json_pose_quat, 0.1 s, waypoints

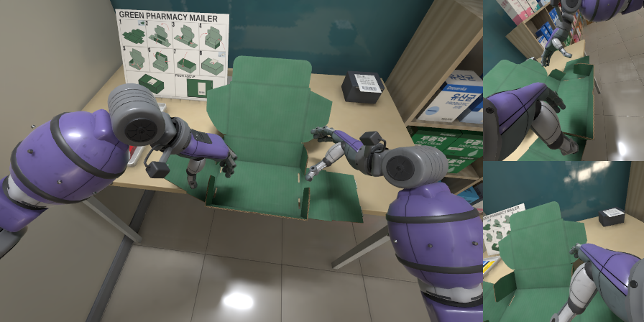R 501 -116 127, 6 74 -67, 97 -19 -12, 96, tips 15 -37 106, 21 130 107, 4 130 108, -13 131 104. L 399 107 138, -6 7 -100, -56 82 9, 66, tips 15 -4 125, 21 -85 126, 4 -85 125, -12 -85 122. Base. Head 7 53. Camera 144 8 546, 60 7 -80, 12 -99 0
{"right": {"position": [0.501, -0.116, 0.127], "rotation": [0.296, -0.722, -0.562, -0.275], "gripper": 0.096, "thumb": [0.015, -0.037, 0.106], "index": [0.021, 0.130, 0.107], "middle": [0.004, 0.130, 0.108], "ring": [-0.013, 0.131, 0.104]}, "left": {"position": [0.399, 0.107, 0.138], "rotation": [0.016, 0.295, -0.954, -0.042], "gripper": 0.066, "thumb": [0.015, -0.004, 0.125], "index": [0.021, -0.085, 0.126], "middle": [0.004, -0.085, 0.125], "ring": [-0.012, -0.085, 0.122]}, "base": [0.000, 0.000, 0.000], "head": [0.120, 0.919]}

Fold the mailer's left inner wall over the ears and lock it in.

{"right": {"ring": [-0.012, 0.131, 0.104]}, "left": {"position": [0.370, 0.058, 0.108], "rotation": [0.031, 0.385, -0.919, -0.077], "gripper": 0.063, "thumb": [0.015, -0.006, 0.125], "index": [0.021, -0.084, 0.125]}, "head": [0.124, 0.919]}
